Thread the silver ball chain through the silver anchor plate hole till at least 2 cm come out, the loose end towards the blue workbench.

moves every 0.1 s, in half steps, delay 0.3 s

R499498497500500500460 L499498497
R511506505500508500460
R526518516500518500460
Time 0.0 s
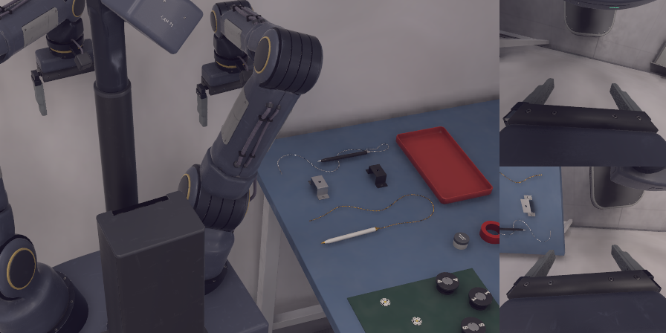C540 R499761601500600500411500455110e522678530 L422747587500600500410500456110e392678515

R543534531500530500500
R554546540500542500500
R562554546501548498460
R561558545503548499460
R560562543503548499460
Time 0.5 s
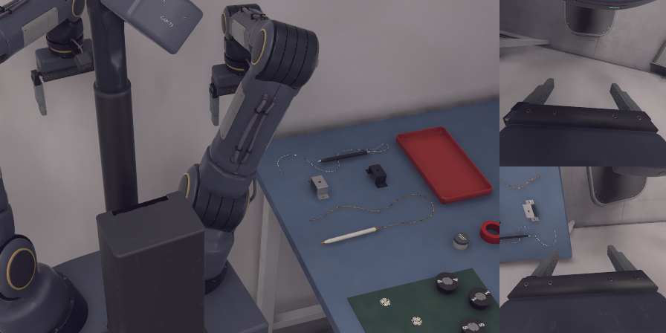C540 R506766606499600499405499470088e521678534 L421747587500600500410500455110e392678515

R555564538503548499471
R551572537501548498500
R548574535500548500500
R539568529502544501500
R527552519503532499500
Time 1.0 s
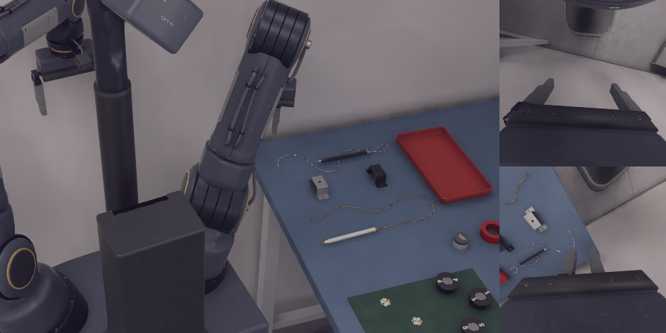C540 R523785618500600500402500518023e519680555 L422747587500600500410500455110e392678515

R514532508503518499500
R505514503501508498500
hold
R499498497500500500500
hold
